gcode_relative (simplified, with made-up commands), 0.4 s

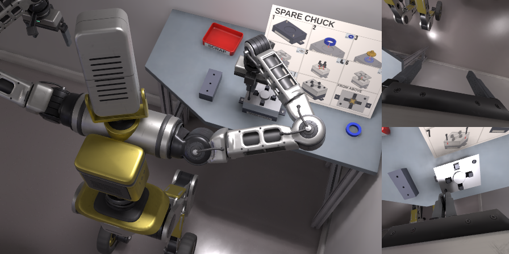R 349 -301 134, 0 -1 -100, -8 -100 1, 4. L 278 352 234, 0 0 -100, 0 100 0, 110. Base. Camera -487 -399 1408, 44 17 -88, 31 -95 -2

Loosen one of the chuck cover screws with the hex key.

T1 G91 G1 X-2.3 Y4.2 Z1.2 A0.0 B0.2 C50.6 S0.1
